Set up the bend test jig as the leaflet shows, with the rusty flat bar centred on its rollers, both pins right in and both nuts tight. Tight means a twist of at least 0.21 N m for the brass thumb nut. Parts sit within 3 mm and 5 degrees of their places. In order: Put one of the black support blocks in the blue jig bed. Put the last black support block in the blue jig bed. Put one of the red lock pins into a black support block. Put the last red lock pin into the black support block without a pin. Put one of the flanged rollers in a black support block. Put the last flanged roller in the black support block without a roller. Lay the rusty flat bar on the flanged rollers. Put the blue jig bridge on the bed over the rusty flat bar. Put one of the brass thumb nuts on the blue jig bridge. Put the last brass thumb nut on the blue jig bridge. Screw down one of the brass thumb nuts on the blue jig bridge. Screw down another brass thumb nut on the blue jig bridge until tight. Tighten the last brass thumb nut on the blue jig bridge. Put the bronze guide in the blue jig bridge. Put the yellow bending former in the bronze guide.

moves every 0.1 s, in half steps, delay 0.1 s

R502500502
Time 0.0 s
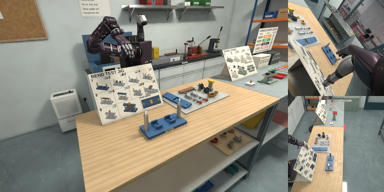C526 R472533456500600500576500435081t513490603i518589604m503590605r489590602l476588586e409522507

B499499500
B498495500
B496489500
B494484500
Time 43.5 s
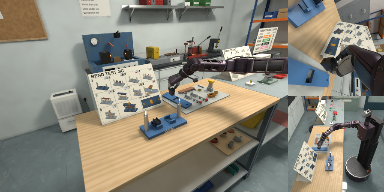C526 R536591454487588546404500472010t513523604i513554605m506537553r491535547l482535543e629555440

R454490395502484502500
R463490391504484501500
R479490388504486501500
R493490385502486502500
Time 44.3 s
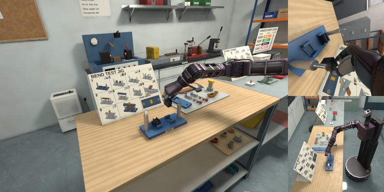C526 R527590412476586546411500454010t513523604i513554605m506537553r491535547l482535543e618556430

R504534450
R503536475
R502524491
hold
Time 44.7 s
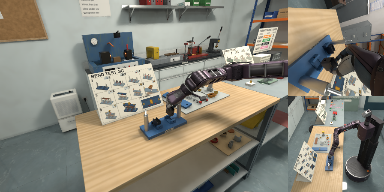C526 R528597403476586545412500453010t513523604i513554605m506537553r491535547l482535543e617560427

hold
hold
R503498495498502500500
R503500495498504498500
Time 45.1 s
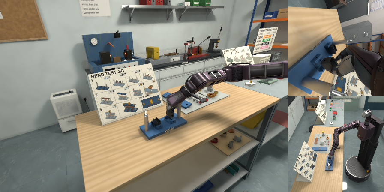C526 R528597403476586545412500453010t513523604i513554605m506537553r491535547l482535543e617561427

R503506495
R503510495
R504512497
R502508498
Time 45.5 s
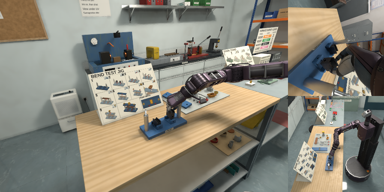C526 R528599403478587544411500454010t513523604i513554605m506537553r491535547l482535543e617562427

R503502495
R502498491
hold
R501498494
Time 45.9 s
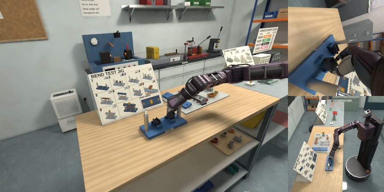C526 R529600402477587544411500454010t513523604i513554605m506537553r491535547l482535543e617562427

R502502498498500500500
R502504498498500498500
R498506500496500493500
R496506499495500487500
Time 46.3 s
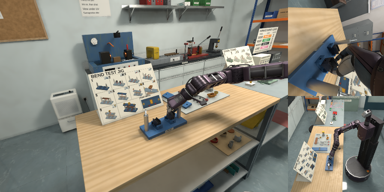C526 R529601402478587543411500454010t512523604i513554605m506537553r491535547l482535543e617563426

R492506500494500483500
R492506500496502480500
R494506499498500482500
R495506497499500486500
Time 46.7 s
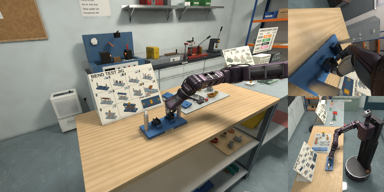C526 R527603403489591541411510455010t512523604i513554605m506537553r491535547l482535543e613560423

R495502497500500492500
R497500496
R497498496
hold
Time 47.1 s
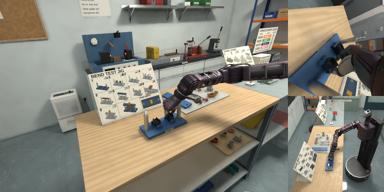C526 R527604403494591540412514454010t512523604i513554605m506537553r491535547l482535543e611560420

hold
R502498498498500502500
R502500498497500507500
R506500499496500511500
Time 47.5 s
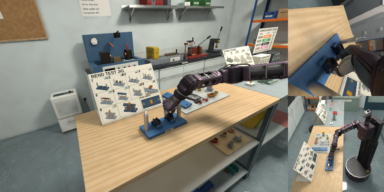C526 R526604403493592540412513454010t512523604i513554605m506537553r491535547l482535543e612560421

R508502500493500514500
R509504502491500516500
R507504503494500511500
R506502501495500507500
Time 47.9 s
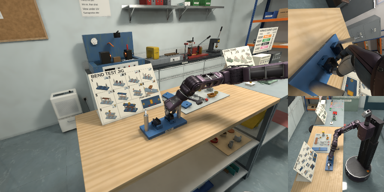C526 R527605403484592535411503454010t512523604i513554605m506537553r491535547l482535543e616564425

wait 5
R502500498
hold
hold
R502502498t500507498i501493498
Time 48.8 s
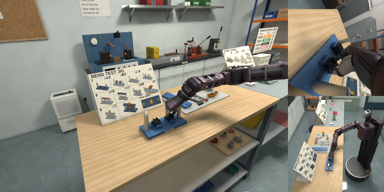C526 R528605403483592534411500454011t512522604i512555606m506537553r491535547l482535543e617564426

Rt501500500i500499500
Rt500498500i500502500
Rt500496500i500504500
Rt500493500i500508500m500500502r500500501l500500501
R502494498t500495500m500500505l501498503
R502478498t501498500i500504500m500498506r500499505l500499503
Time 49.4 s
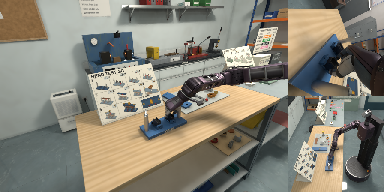C526 R528606403483592534411500454021t512516604i512562606m506537555r491535548l482535544e617565426

R505460497t501503500i501497499m500499508r500499507l501498506
R524448489502500502500t501508499i501491498m500500504
R551450481t500503500i500496500m500501503e523476534
R578464472505500503500t500504500i500497500l500500501e539488543
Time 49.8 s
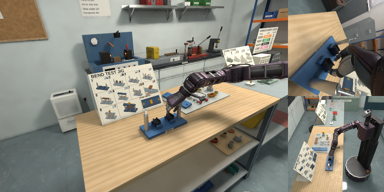C526 R532597402482592535411500454013t513521604i513557605m506537561r491534555l482533549e619561430

R598484470505498503500t500498501i500502501
R609500482506498501500t500499500i500501500
R609504502506498501500
R602508530504500501500
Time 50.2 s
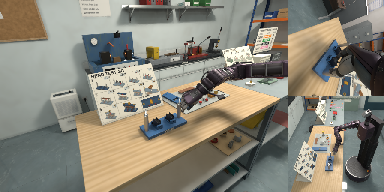C526 R552595399479590538412500453015t513520604i513558605m506537562r491534555l482533550e630562439

R591510557504500501500
R579510576504498501500
R569508586506498501500
R560510592507498503500
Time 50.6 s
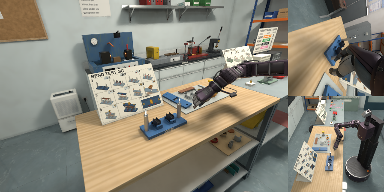C526 R568597413477588541412500452015t513520604i513558605m506537562r491534555l482533550e650562448

R554510595507500503500
R551512598507498503500e599470523
R549512598
R548520596505500503500
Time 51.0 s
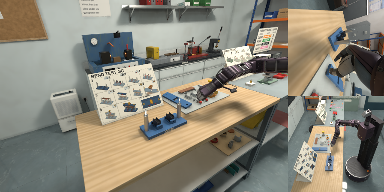C526 R579599432475586544413500451015t513520604i513558605m506537562r491534555l482533550e669557453

R545530591505500503500
R537544572
R526552550
R513552526502500500500
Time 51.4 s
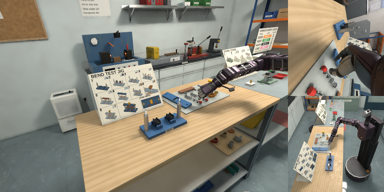C526 R586607448474585546413499451015t513520604i513558605m506537562r491534555l482533550e681555453

R504544507
R500526498
R499510496
hold
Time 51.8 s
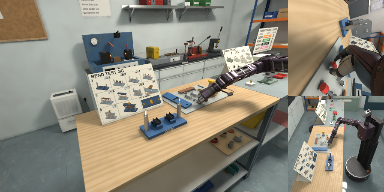C526 R587613449474585546413500451015t513520604i513558605m506537562r491534555l482533550e681558452

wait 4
R498498498
hold
hold
hold
R500498498
R500498498500498500500t500504500i500496500
hold
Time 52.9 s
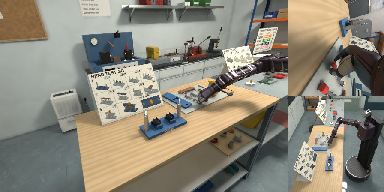C526 R586613449474585546413500451015t513520604i513558605m506537562r491534555l482533550e680558453

Rt500504500i500496500
Rt500504500i500496500
Ri500496500
Rt500503500i500496500
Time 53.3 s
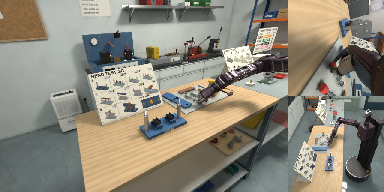C526 R586613449473585546413500450007t513525604i513553605m506537562r491534555l482533550e680557453

Rt500504500i500495500
Rt500502499i500497499
Rt500507498i501492497m500500498r500500499l500500499
Rt501512496i502488495m500500497r500500498l501500498
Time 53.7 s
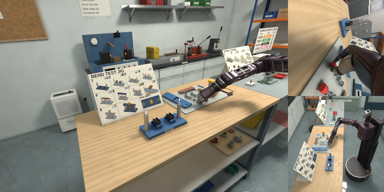C526 R586613449473585546413500450006t513526604i513551606m506537562r491534555l482533550e680557453

R500496498t501513496
R499480494t502514496i502489496m500500497r500500498l501500498
R495462487m500500497r500500498l501500498
R488456462r500500498
